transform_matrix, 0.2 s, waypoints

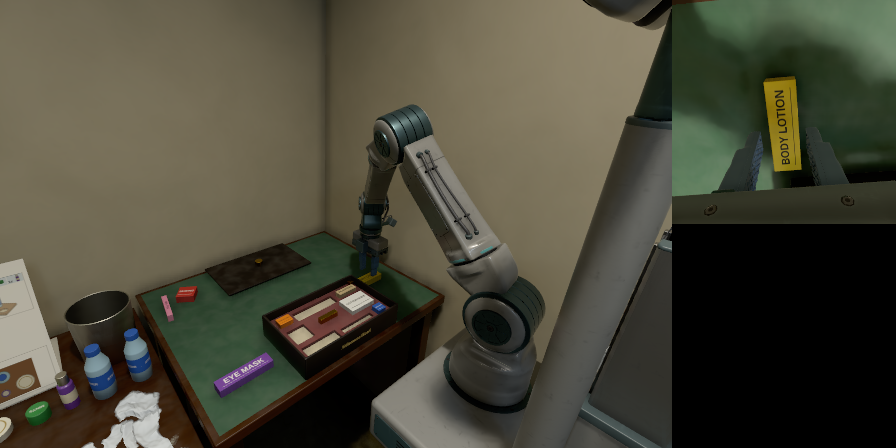R 528 -134 52, 0 0 -100, -100 -1 0, 39. Base. Camera -130 566 638, 69 -59 -41, -64 -77 2
matrix: 0.007 -1.000 0.001 0.528 -1.000 -0.007 0.001 -0.134 -0.001 -0.001 -1.000 0.052; gripper: 0.039
base: 0.000 0.000 0.000

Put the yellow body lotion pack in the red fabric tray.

matrix: 0.007 -1.000 0.001 0.528 -1.000 -0.007 0.001 -0.134 -0.001 -0.001 -1.000 0.039
